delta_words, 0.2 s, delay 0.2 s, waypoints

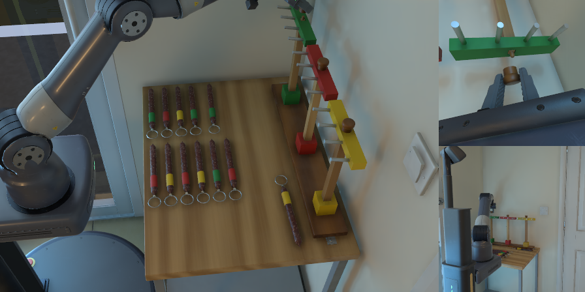R 229 705 1117, 61 71 36, -51 0 86, 27. Base. Camera 1078, 1 75 66, 100 -1 0

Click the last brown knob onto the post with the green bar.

R right 6 down 16 away 14 tipaway 0 close 2 B500500500
